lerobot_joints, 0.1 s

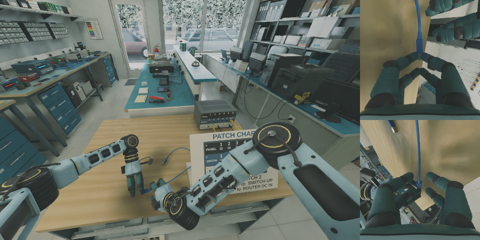R joints 93 4 -130 116 11 -53 -52, 379 113 904, 51 54 -66, -66 -24 -71, 23, tips 19 -19 131, 19 20 131, -19 19 131, -19 -19 131. L joints 60 40 -79 74 107 -103 53, 380 195 890, -67 -24 -70, -66 -23 72, 1, tips 18 8 130, 19 -9 131, -19 -4 130, -19 5 130. Torso joints 754. Base. Camera 141 3 1468, 80 2 -60, 2 -100 0
{"right_j1.pos": 93.0, "right_j2.pos": 4.2, "right_j3.pos": -129.8, "right_j4.pos": 116.3, "right_j5.pos": 11.3, "right_j6.pos": -53.3, "right_j7.pos": -52.4, "right_grip.pos": 21, "right_thumb_x.pos": 18.6, "right_thumb_y.pos": -19.5, "right_thumb_z.pos": 130.8, "right_index_x.pos": 18.6, "right_index_y.pos": 19.6, "right_index_z.pos": 131.3, "right_middle_x.pos": -18.6, "right_middle_y.pos": 19.4, "right_middle_z.pos": 131.1, "right_ring_x.pos": -18.6, "right_ring_y.pos": -19.2, "right_ring_z.pos": 131.1, "left_j1.pos": 60.0, "left_j2.pos": 39.6, "left_j3.pos": -79.3, "left_j4.pos": 73.7, "left_j5.pos": 106.7, "left_j6.pos": -103.2, "left_j7.pos": 53.5, "left_grip.pos": 1, "left_thumb_x.pos": 18.2, "left_thumb_y.pos": 7.8, "left_thumb_z.pos": 130.2, "left_index_x.pos": 18.6, "left_index_y.pos": -9.5, "left_index_z.pos": 131.2, "left_middle_x.pos": -18.6, "left_middle_y.pos": -4.4, "left_middle_z.pos": 129.9, "left_ring_x.pos": -18.6, "left_ring_y.pos": 5.1, "left_ring_z.pos": 129.9, "t1.pos": 753.7, "forward.pos": 0.0, "left.pos": 0.0, "turn_left.pos": 0.0}

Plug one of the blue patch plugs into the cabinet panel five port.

{"right_j1.pos": 92.9, "right_j2.pos": 3.1, "right_j3.pos": -129.2, "right_j4.pos": 113.4, "right_j5.pos": 14.5, "right_j6.pos": -50.5, "right_j7.pos": -53.1, "right_grip.pos": 20, "right_thumb_x.pos": 18.6, "right_thumb_y.pos": -19.5, "right_thumb_z.pos": 130.8, "right_index_x.pos": 18.6, "right_index_y.pos": 19.7, "right_index_z.pos": 131.3, "right_middle_x.pos": -18.6, "right_middle_y.pos": 19.4, "right_middle_z.pos": 131.0, "right_ring_x.pos": -18.6, "right_ring_y.pos": -19.2, "right_ring_z.pos": 131.0, "left_j1.pos": 60.0, "left_j2.pos": 39.6, "left_j3.pos": -79.3, "left_j4.pos": 73.6, "left_j5.pos": 106.7, "left_j6.pos": -103.2, "left_j7.pos": 53.4, "left_grip.pos": 0, "left_thumb_x.pos": 18.1, "left_thumb_y.pos": -14.2, "left_thumb_z.pos": 117.3, "left_index_x.pos": 18.6, "left_index_y.pos": 27.5, "left_index_z.pos": 104.2, "left_middle_x.pos": -18.6, "left_middle_y.pos": 26.6, "left_middle_z.pos": 106.8, "left_ring_x.pos": -18.6, "left_ring_y.pos": -26.1, "left_ring_z.pos": 106.7, "t1.pos": 753.8, "forward.pos": 0.0, "left.pos": -0.1, "turn_left.pos": 0.0}
